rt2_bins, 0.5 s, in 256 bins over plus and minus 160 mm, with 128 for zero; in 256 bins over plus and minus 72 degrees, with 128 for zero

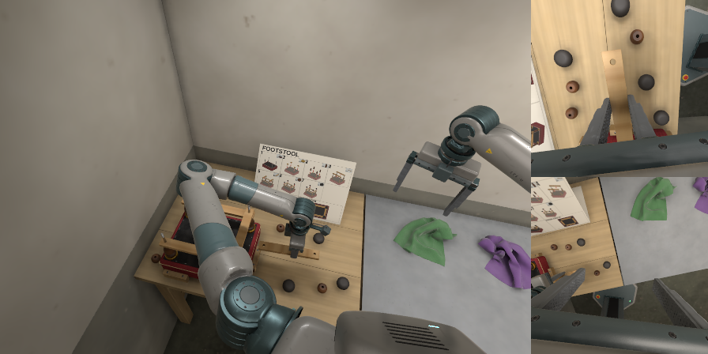R 603 31 516, 0 0 -100, 0 -100 0, 128. L 434 300 158, 1 0 -100, -91 -42 -1, 31. Base. Camera -55 121 1176, 54 35 -76, 57 -82 3

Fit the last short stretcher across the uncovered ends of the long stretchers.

0 128 128 128 128 128 128 0 121 149 215 128 129 139 254 128 128 128
